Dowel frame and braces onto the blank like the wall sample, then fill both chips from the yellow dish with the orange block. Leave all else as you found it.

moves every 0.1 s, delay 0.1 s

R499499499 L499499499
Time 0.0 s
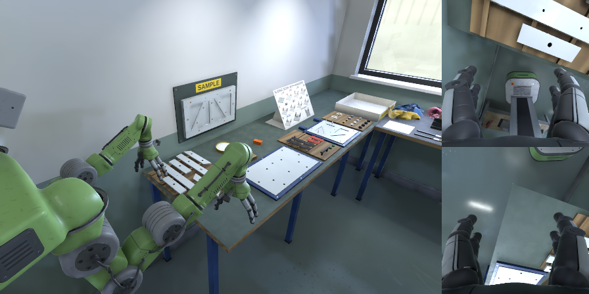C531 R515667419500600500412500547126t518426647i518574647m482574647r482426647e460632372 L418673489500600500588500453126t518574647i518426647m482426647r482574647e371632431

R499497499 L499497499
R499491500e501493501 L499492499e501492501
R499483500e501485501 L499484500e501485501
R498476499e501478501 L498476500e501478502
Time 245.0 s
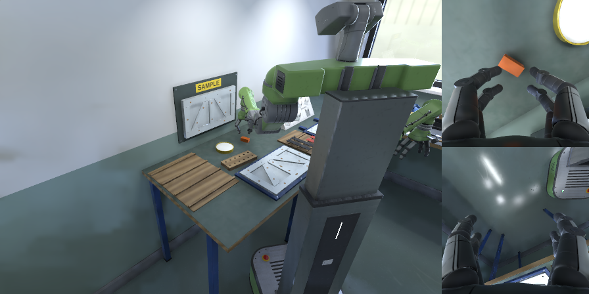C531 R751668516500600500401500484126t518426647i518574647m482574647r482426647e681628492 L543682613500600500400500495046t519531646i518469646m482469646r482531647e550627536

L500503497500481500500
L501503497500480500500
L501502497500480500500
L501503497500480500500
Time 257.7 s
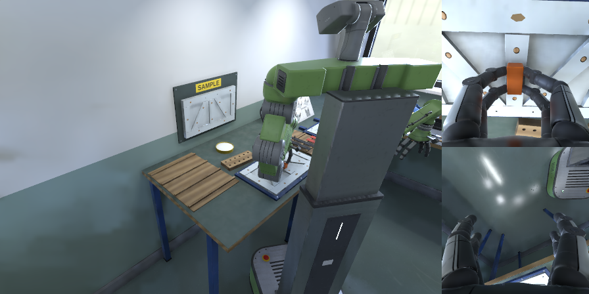C531 R751668516500600500401500484126t518426647i518574647m482574647r482426647e681628492 L586689529501600499426500432021t519518645i518481645m482480645r482518646e555651464

hold
L499503499
L505503492
L511503486
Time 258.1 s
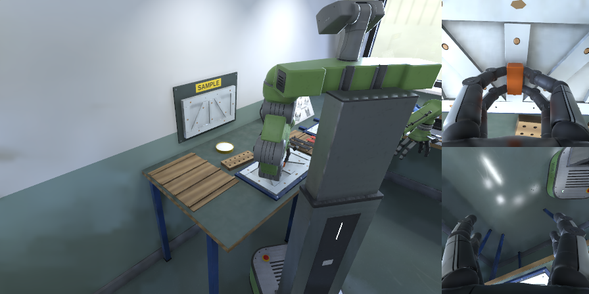C531 R751668516500600500401500484126t518426647i518574647m482574647r482426647e681628492 L585689530501600500426500432021t519518645i518481645m482480645r482518646e555652464

L512503484
L510503487
hold
L498503500
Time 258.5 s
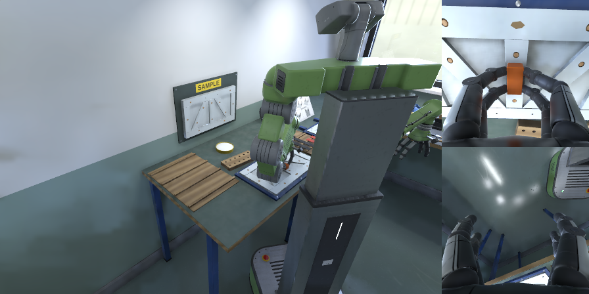C531 R751668516500600500401500484126t518426647i518574647m482574647r482426647e681628492 L589689526500600500426500432021t519518645i518481645m482480645r482517646e554652462

L492503506
L486503512
L485503513
L487503511
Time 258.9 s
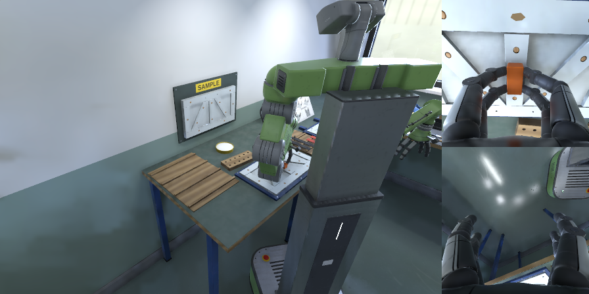C531 R751668516500600500401500484126t518426647i518574647m482574647r482426647e681628492 L586689529501600499426500432021t519518645i518481645m482480645r482518646e555652464

hold
L499503499
L506503492
L511503486
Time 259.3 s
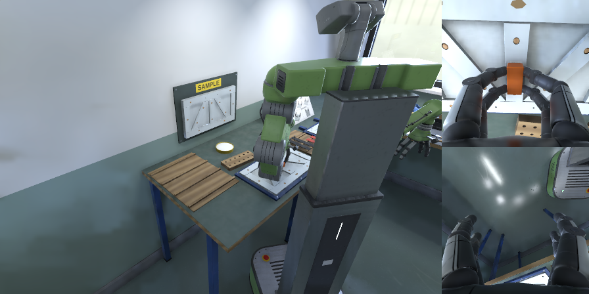C531 R751668516500600500401500484126t518426647i518574647m482574647r482426647e681628492 L585689530501600500426500432021t519518645i518481645m482480645r482517646e555652464

L513503484
L511503486
L505503492
L498503499
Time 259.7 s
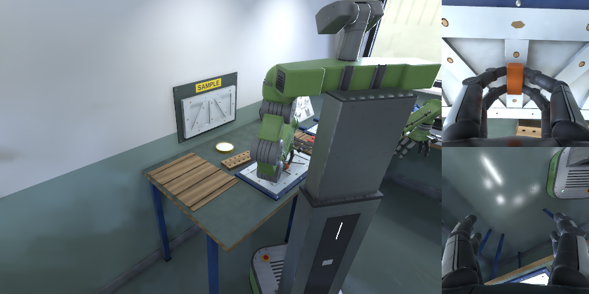C531 R751668516500600500401500484126t518426647i518574647m482574647r482426647e681628492 L589689526500600500426500432021t519518645i518481645m482480645r482517646e554652462

L492503506
L486503512
L485503513
L487503511
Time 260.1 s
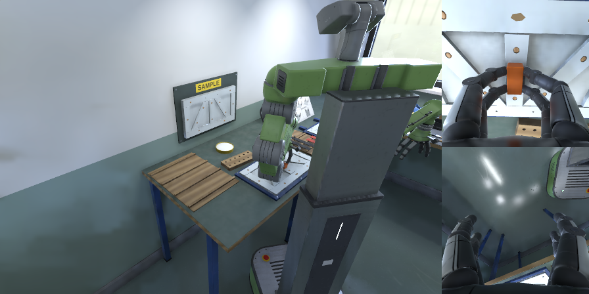C531 R751668516500600500401500484126t518426647i518574647m482574647r482426647e681628492 L586689529501600499426500433021t519518645i518481645m482480645r482518646e555652464

L491503507
L494503504
hold
hold
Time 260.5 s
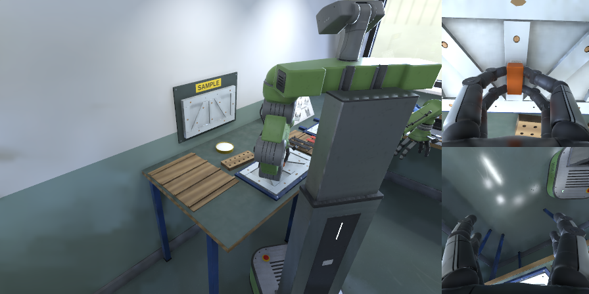C531 R751668516500600500401500484126t518426647i518574647m482574647r482426647e681628492 L584689531501600500426500432021t519518645i518481645m482480645r482518646e556652465

hold
L498488500
L496477501
L488469509t499477489i500536480m500535481
L477471517
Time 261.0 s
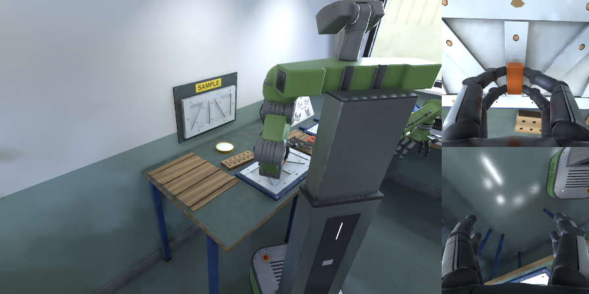C531 R751668516500600500401500484126t518426647i518574647m482574647r482426647e681628492 L583683532501600499426500433021t519518645i518481645m482480645r482518646e556646466

L466480526
L458491532
L455498535
L454499536
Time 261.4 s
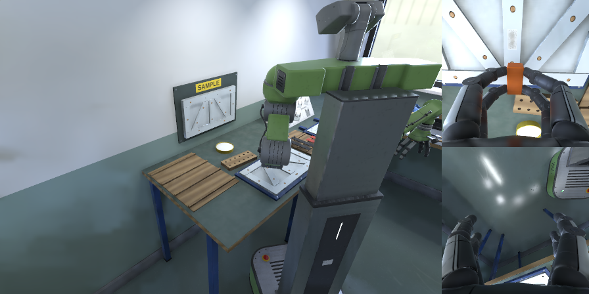C531 R751668516500600500401500484126t518426647i518574647m482574647r482426647e681628492 L569676543501600499426500432021t518518645i518481645m482480645r482517646e557640475

L454499536
L454498534
L452499528
L448499522
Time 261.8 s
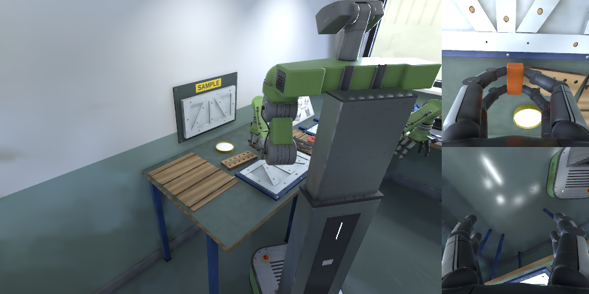C531 R751668516500600500401500484126t518426647i518574647m482574647r482426647e681628492 L551676558501600498426500432021t518518645i518481645m482480645r482517646e554638488

L445499511
L444498499
L446499485
L448499476
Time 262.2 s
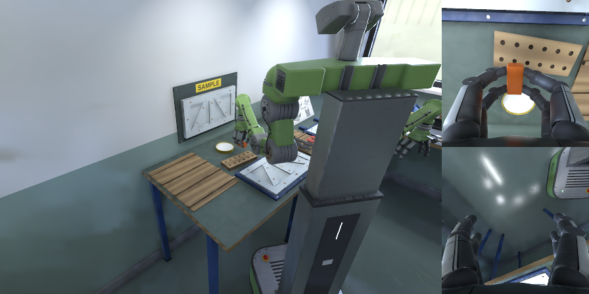C531 R751668517500600500401500484126t518426647i518574647m482574647r482426647e681628492 L528675562502600499426500432021t518518645i518481645m482480645r482517646e548637492

L451500470
L453500467
L453501466
L454500466500500501500
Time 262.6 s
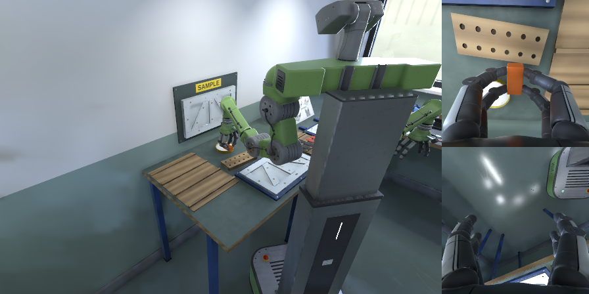C531 R751668516500600500401500484126t518426647i518574647m482574647r482426647e681628492 L508675550502600500426501433021t518518645i518481645m482480645r482517646e544636486

L454500466
L454500465
L454500465
L455500464
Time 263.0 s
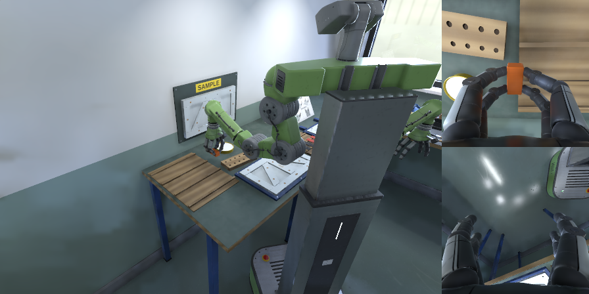C531 R750668516500600500401500484126t518426647i518574647m482574647r482426647e681628492 L489675536501600500426501433021t518518645i518481645m482480645r482517646e539635483

L456500462
L459500460500500501500
L464500456
L470500452
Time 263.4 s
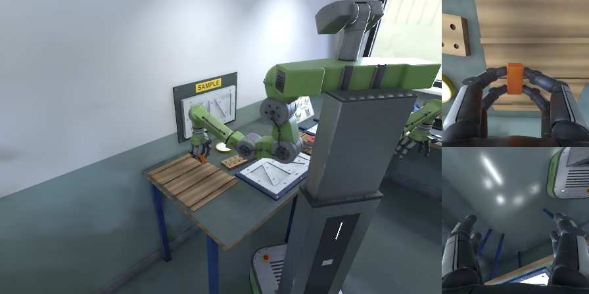C531 R750668516500600500401500484126t518426647i518574647m482574647r482426647e681628492 L471676521501600500426501433021t518518645i518481645m482480645r482517646e532634481

L476499449
L481499446
Re500501500 L486499445e503494484
L490500444
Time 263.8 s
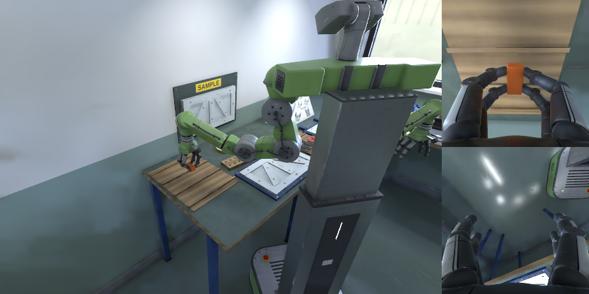C531 R750668516500600500401500484126t518426647i518574647m482574647r482426647e681628492 L461675500501600501426501433021t518518645i518481645m482480645r482517646e531632474

L492500443
L493501443
L492500444
L493500446
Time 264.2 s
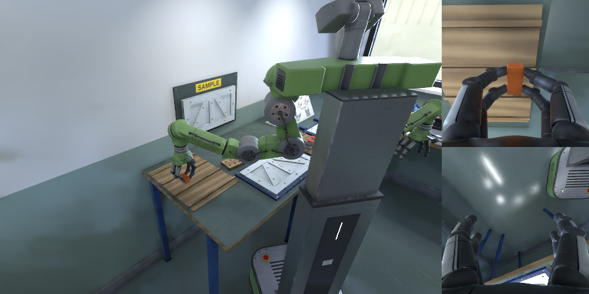C531 R750668516500600500401500484126t518426647i518574647m482574647r482426647e681628492 L457676476501600501426501433021t518518645i518481645m482480645r482517646e531631468

L494500453
L495500463
L497500479
L499499492
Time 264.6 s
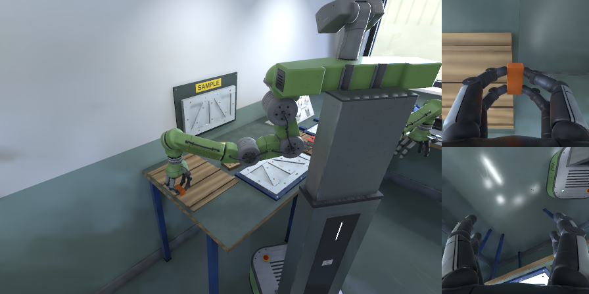C531 R750668516500600500401500484126t518426647i518574647m482574647r482426647e681628492 L455676459501600501426501433021t518518645i518481645m482480645r482517646e529630464

hold
hold
hold
L500500500
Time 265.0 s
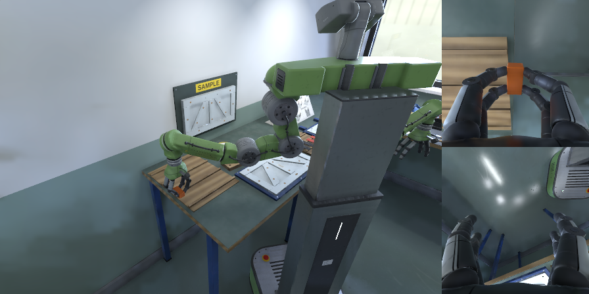C531 R750668516500600500401500484126t518426647i518574647m482574647r482426647e681628492 L455676458501600500426500433021t518518645i518481645m482480645r482517646e529630464

hold
L500500501
L500500501
hold
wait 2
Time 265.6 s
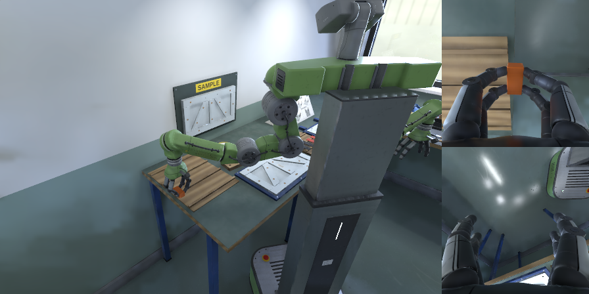C531 R750668516500600500401500484126t518426647i518574647m482574647r482426647e681628492 L455676458501600500426500433021t518518645i518481645m482480645r482517646e529630464

B500498501
B501493503
Lt501477489i499535480m499535481r499466482 B503486506
B505478510
L504498501500500501500 B506470513
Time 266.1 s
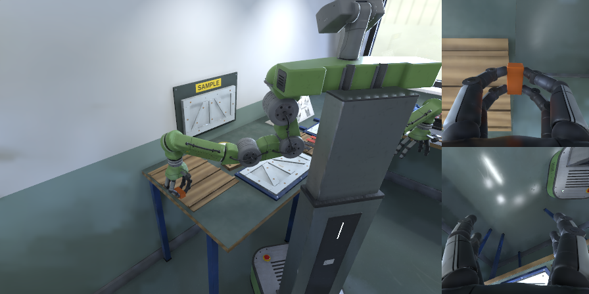C531 R752667519500600500402500482126t518426647i518574647m482574647r482426647e686628495 L457676457501600500427501432021t519518645i518481645m482481645r482518646e534630465

B508463516
B510456519
B511451523
B512445525
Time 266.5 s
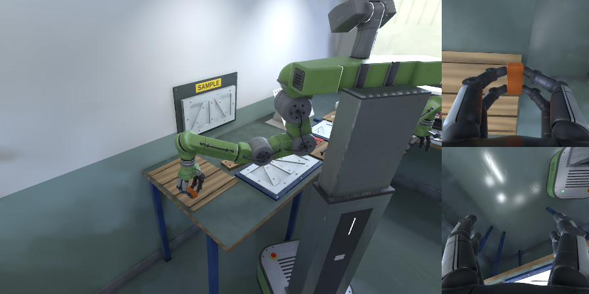C531 R765667532500600500403500478126t518426647i518574647m482574647r482426647e700628506 L473676456500600500430500428021t519518645i518481645m482481645r482518646e550630467

B513441527
B515437528
L501498501 B515434530
B516431531
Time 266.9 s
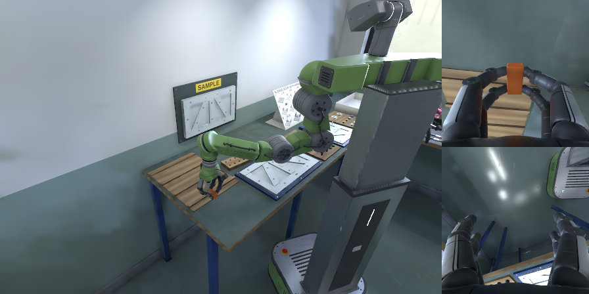C531 R782667554500600500405500470126t518426647i518574647m482574647r482426647e720628523 L497676455500600501436501423021t519518645i518481645m482481645r482518646e573630473

B516430532
B517429532
B516429532
B516430531
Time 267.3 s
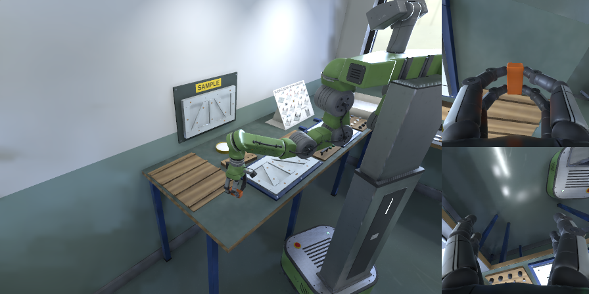C531 R799668582500600500408500461126t518426647i518574647m482574647r482426647e740628545 L525676457500600500444500417021t519518645i518481645m482481645r482518646e599630482

B515433530
B515436529
B514439528
B513443525
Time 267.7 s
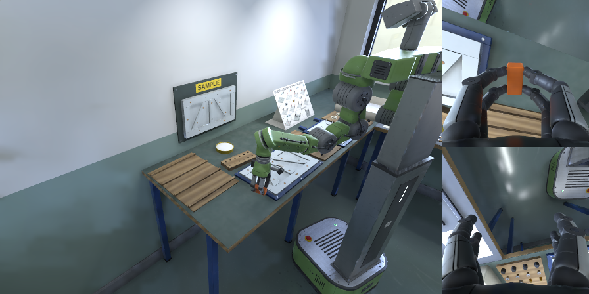C531 R814668609500600500411500454126t518426647i518574647m482574647r482426647e758628567 L551676461500600500451500413021t519518645i518481645m482481645r482518646e622630492

B511449523
B510455520
B508461518
B507468514
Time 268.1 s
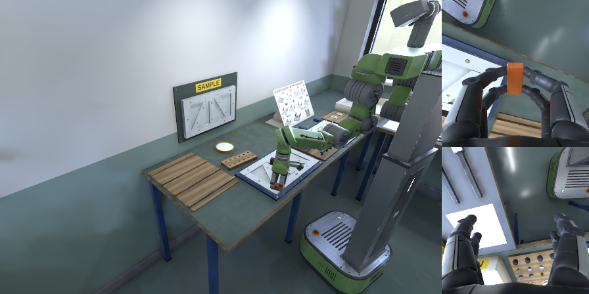C531 R823668630500600500415500448126t518426647i518574647m482574647r482426647e769628583 L570675466500600500457500410021t519518645i518481645m482481645r482518646e638630500

B505475511
B504483508
B502491505
B502495502
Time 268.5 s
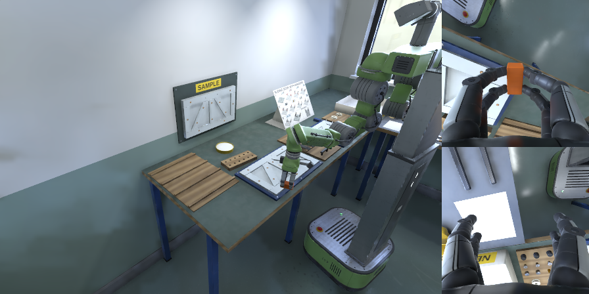C531 R827668640500600500416500445126t518426647i518574647m482574647r482426647e773628590 L579675468500600500459500409021t519518645i518481645m482481645r482518646e645630503

B507492503
B516484507
B525475512
B532467515
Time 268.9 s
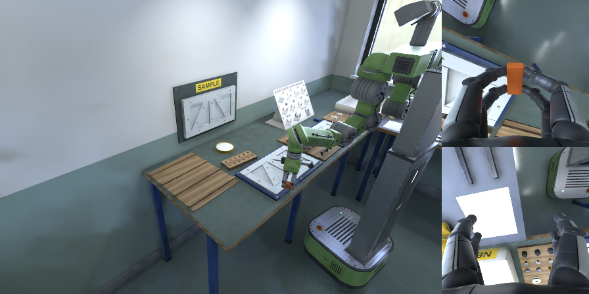C531 R826666646500600501417501444126t518426647i518574647m482574647r482426647e774628599 L581677470500600501461501408021t519518645i518481645m482481645r482518646e647630510

B538461518
B543456520
B547453522
B549451522
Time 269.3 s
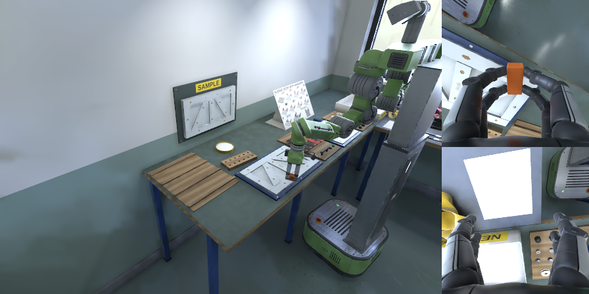C531 R825668676500600500420500440126t518426647i518574647m482574647r482426647e774628626 L589676488500600500466500406021t519518645i518481645m482481645r482518646e653630530

B548452522
B546453522
B543457521
B539461518
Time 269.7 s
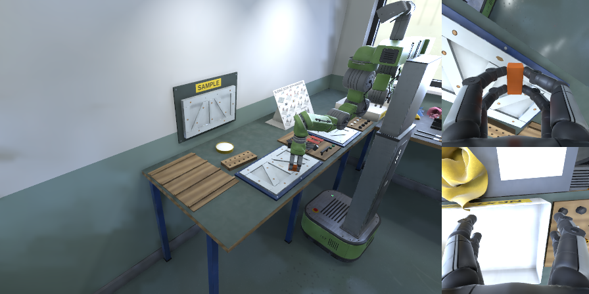C531 R820668709500600500424500435126t518426647i518574647m482574647r482426647e774628656 L597676507500600500472500404021t519518645i518481645m482481645r482518646e659630552

B532468515
B524475511
B515484507
B507493503
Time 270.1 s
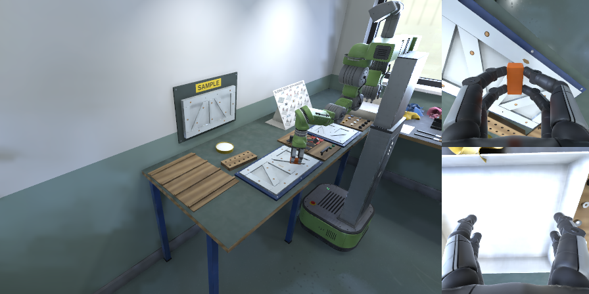C531 R817668731500600499427500432126t518426647i518574647m482574647r482426647e772628672 L602675519500600500475500403021t519518645i518481645m482481645r482518646e661630565

hold
hold
hold
hold
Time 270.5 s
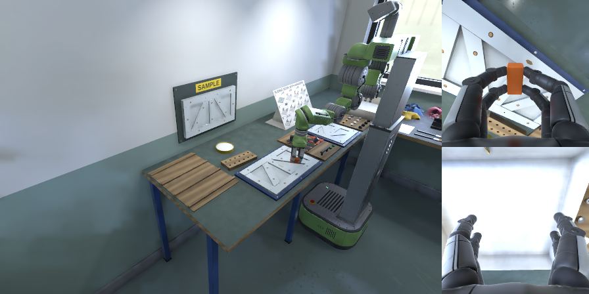C531 R816667731500600500427500432126t518426647i518574647m482574647r482426647e772628673 L602676519500600500476500403021t519518645i518481645m482481645r482518646e661630565

hold
hold
hold
hold
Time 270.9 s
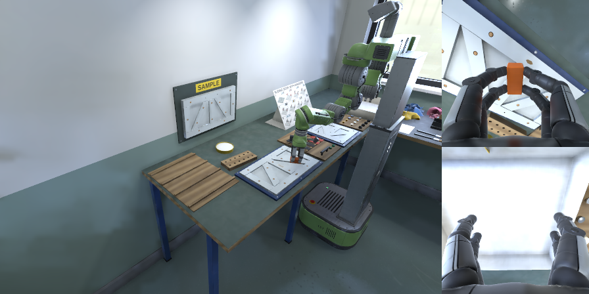C531 R816668732500600500427500432126t518426647i518574647m482574647r482426647e772628673 L602676520500600500476500403021t519518645i518481645m482481645r482518646e661630566

L501502497500492500500
L503505496500484500500
L504506496500480500500
L504506496500480500500
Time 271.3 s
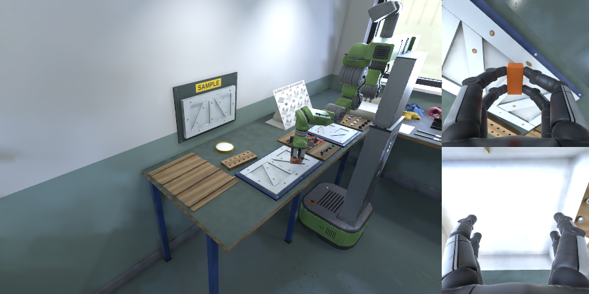C531 R816668731500600500427500432126t518426647i518574647m482574647r482426647e772628673 L603677518500600500490500401021t519518645i518481645m482481645r482518646e661632565

L503505496500480500500
L503505495500480500500
L503505495500480500500
L503506496500481500500
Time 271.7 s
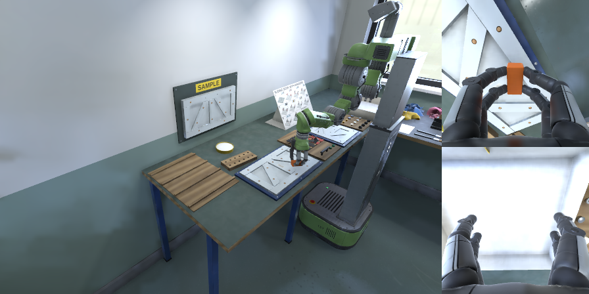C531 R816668731500600500427500432126t518426647i518574647m482574647r482426647e772628673 L604679517500600500519500402021t519518645i518481645m482481645r482518646e661635565

L504506496500481500500
L504506496500480500500
L503505495500480500500
L503505495500480500500
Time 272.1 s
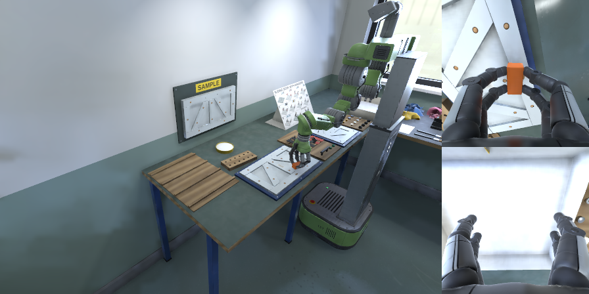C531 R816668731500600500427500432126t518426647i518574647m482574647r482426647e772628673 L605682515500600500546500411021t519518645i518481645m482481645r482518646e661638564

L504506495500482500500
L504506496500484500500
L502503497500490500500
hold
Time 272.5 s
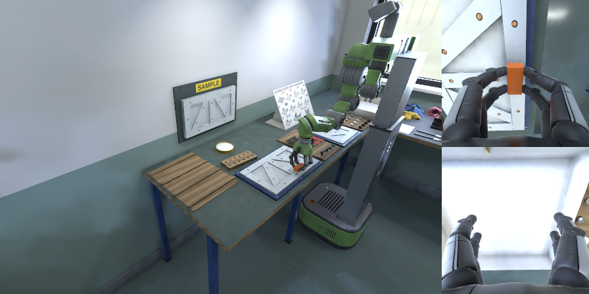C531 R816668731500600500427500432126t518426647i518574647m482574647r482426647e772628673 L607684513500600500566500425021t519518645i518481645m482481645r482518646e662640563

hold
hold
L502505501
L502509502
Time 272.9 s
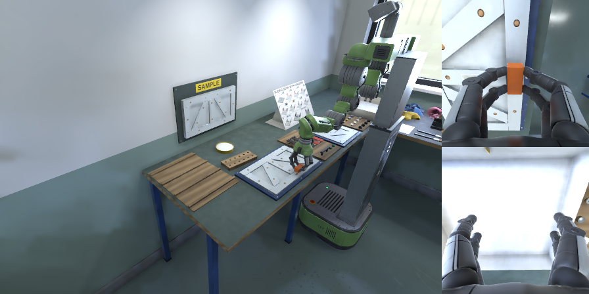C531 R816668731500600500427500432126t518426647i518574647m482574647r482426647e772628673 L607685513500600500567500426021t519518645i518481645m482481645r482518646e662640563

L502510501499500500500
L501508500
hold
L500501500
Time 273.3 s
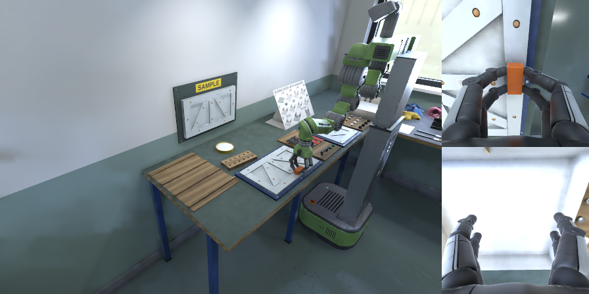C531 R816668731500600500427500432126t518426647i518574647m482574647r482426647e772628673 L607689514500600500567500426021t519518645i518481645m482481645r482518646e663643564

L500500500
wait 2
L500502500
L499503499
L497505496
L493505493
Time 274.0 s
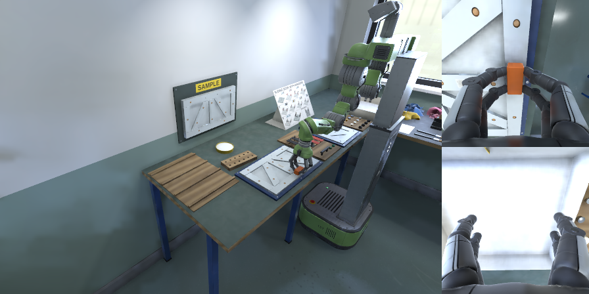C531 R816668732500600500427500432126t518426647i518574647m482574647r482426647e772628673 L607689513500600499567500426021t519518645i518481645m482481645r482518646e662643564

L488504488
L484504485
L486504487
L491504491
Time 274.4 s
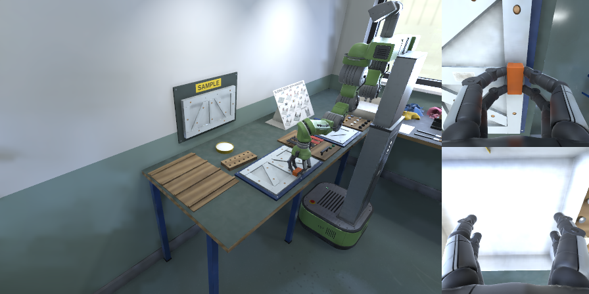C531 R817668732500600500427500432126t518426647i518574647m482574647r482426647e772628673 L603689509500600499567500426021t519518645i518481645m482481645r482518646e657641560

L498504498
L505504504
L511504510
L515504514
